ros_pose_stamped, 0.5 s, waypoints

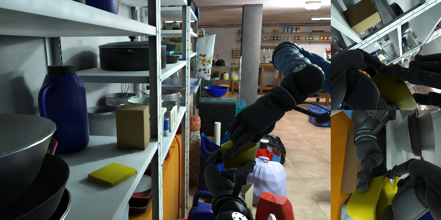R 473 -81 80, 46 -34 -82, 64 76 4, 71, tips 17 -12 122, 29 106 124, 6 44 74, -13 41 66. L 478 -71 49, -57 -81 17, -82 58 0, 57, tips 17 -11 124, 27 -85 125, 6 -84 125, -14 -43 56. Camera 542 595 321, 16 -96 -22, -99 -16 -1
right_pose: {position: {x: 0.4728, y: -0.0807, z: 0.0805}, orientation: {x: 0.333, y: 0.893, z: -0.084, w: 0.290}}
right_gripper: {position: 0.0707}
right_thumb: {thumb_x: 0.0168, thumb_y: -0.0125, thumb_z: 0.1220}
right_index: {index_x: 0.0290, index_y: 0.1055, index_z: 0.1235}
right_middle: {middle_x: 0.0056, middle_y: 0.0440, middle_z: 0.0745}
right_ring: {ring_x: -0.0131, ring_y: 0.0405, ring_z: 0.0664}
left_pose: {position: {x: 0.4779, y: -0.0710, z: 0.0491}, orientation: {x: 0.297, y: -0.571, z: 0.352, w: 0.679}}
left_gripper: {position: 0.0568}
left_thumb: {thumb_x: 0.0168, thumb_y: -0.0112, thumb_z: 0.1236}
left_index: {index_x: 0.0271, index_y: -0.0854, index_z: 0.1249}
left_middle: {middle_x: 0.0056, middle_y: -0.0836, middle_z: 0.1246}
left_ring: {ring_x: -0.0136, ring_y: -0.0431, ring_z: 0.0559}

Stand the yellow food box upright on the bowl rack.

right_pose: {position: {x: 0.4726, y: -0.0805, z: 0.0809}, orientation: {x: 0.333, y: 0.893, z: -0.084, w: 0.291}}
right_gripper: {position: 0.0561}
right_thumb: {thumb_x: 0.0169, thumb_y: -0.0021, thumb_z: 0.1233}
right_index: {index_x: 0.0281, index_y: 0.0931, index_z: 0.1244}
right_middle: {middle_x: 0.0056, middle_y: 0.0440, middle_z: 0.0746}
right_ring: {ring_x: -0.0133, ring_y: 0.0405, ring_z: 0.0665}
left_pose: {position: {x: 0.4778, y: -0.0706, z: 0.0492}, orientation: {x: 0.297, y: -0.571, z: 0.352, w: 0.680}}
left_gripper: {position: 0.0419}
left_thumb: {thumb_x: 0.0198, thumb_y: -0.0472, thumb_z: 0.1146}
left_index: {index_x: 0.0261, index_y: -0.0654, index_z: 0.1219}
left_middle: {middle_x: 0.0056, middle_y: -0.0674, middle_z: 0.1214}
left_ring: {ring_x: -0.0135, ring_y: -0.0432, ring_z: 0.0558}
